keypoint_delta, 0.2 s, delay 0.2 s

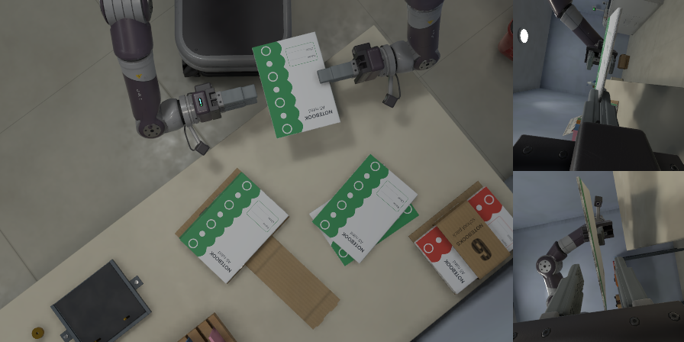R -11 1268 305, 97 0 24, 0 100 0, 43. L 147 1265 345, -97 -1 -25, -1 100 1, 3. Base. Camera 1362, 0 99 11, 100 0 0

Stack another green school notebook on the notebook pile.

R510500500500500501500500501 L499499500501496500501505500 B500500500
